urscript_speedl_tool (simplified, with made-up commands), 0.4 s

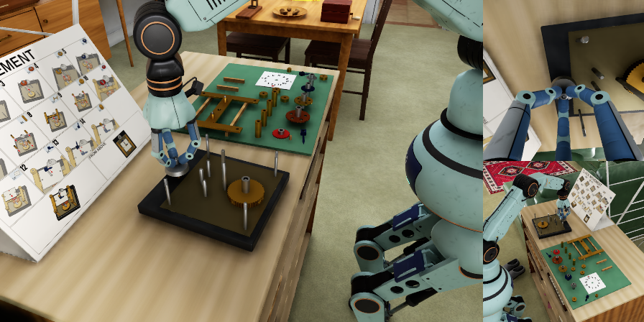R -136 426 567, -1 100 1, 50 2 -87, 9, tips 0 -11 146, 10 7 146, -11 7 146. Base. Camera 500, -1 61 79, 100 1 0

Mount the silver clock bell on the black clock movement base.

speedl(in_tool([0.000, 0.000, 0.001, 0.00, 0.00, 0.00]), a=5)
rq_move(236)
set_thumb([0.000, -0.020, 0.007])
set_index([0.027, 0.012, 0.010])
set_middle([-0.030, 0.016, 0.013])
set_base([0.000, 0.000, 0.000])
